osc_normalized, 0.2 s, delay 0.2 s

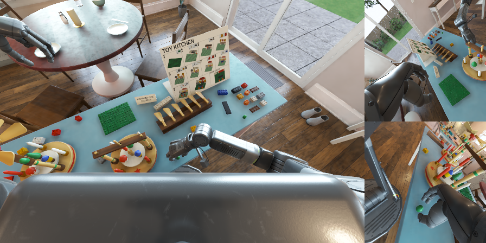R 208 22 37, 0 0 -100, -23 97 0, 35, tips 15 22 124, 24 72 126, 7 71 125, -10 40 67, -21 39 60. L 431 469 423, 0 0 -100, -42 91 0, 44, tips 15 -17 124, 24 -76 125, 6 -76 126, -10 -40 66, -21 -39 60. Base. Head 0 62. Camera 56 3 705, 47 0 -88, 0 -100 0

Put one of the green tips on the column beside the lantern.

[0.000, 0.002, -0.022, 0.000, 0.000, 0.000, 0.53, 0.000, 0.021, -0.003, 0.000, -0.020, 0.000, 0.000, -0.022, -0.002, 0.000, 0.000, 0.000, 0.000, 0.000, 0.000, 0.000, 0.000, 0.000, 0.000, 0.000, 0.000, 0.09, 0.000, 0.000, 0.000, 0.000, 0.000, 0.000, 0.000, 0.000, 0.000, 0.000, 0.000, 0.000, 0.000, 0.000, 0.000, 0.000, 0.000, 0.000, 0.000, 0.000]
